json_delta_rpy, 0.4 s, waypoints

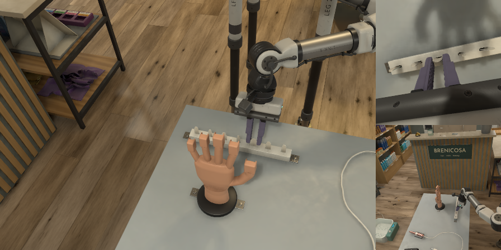R 646 46 43, 34 0 -94, 1 -100 0, 17. Camera 1217 162 780, -58 -31 -75, -36 93 -11

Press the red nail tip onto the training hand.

{"arm": {"position": {"x": 0.0, "y": 0.0, "z": 5.6}, "grip": 0.00}}
